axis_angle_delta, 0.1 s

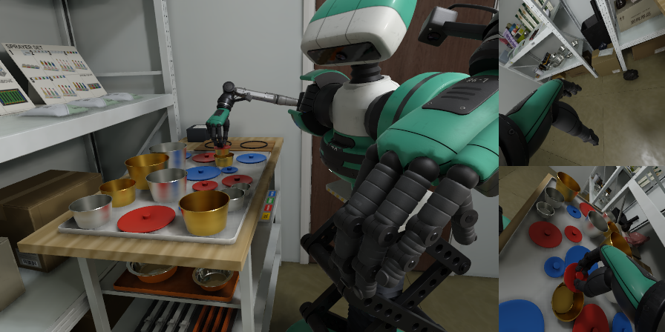R 302 -543 108, -1 1 -100, 70 71 0, 13, tips 15 32 124, 23 60 125, 7 61 125, -10 42 56, -22 42 51. L 350 459 268, 0 0 -100, -100 0 0, 96, tips 15 12 123, 21 -106 124, 4 -106 125, -13 -107 122, -28 -104 102. Base. Camera 528 629 414, -26 -91 -32, -96 29 -4

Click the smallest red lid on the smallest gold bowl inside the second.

right position: -1.0 -3.6 0.0; rotation: -0.24 0.11 -0.97 2.3; gripper: 0.0; thumb: 0.1 1.3 -0.3; index: -0.1 -0.5 -0.1; middle: 0.0 -0.6 -0.2; ring: 0.0 -0.1 0.1; little: 0.0 0.0 0.0
left position: 0.0 0.0 0.0
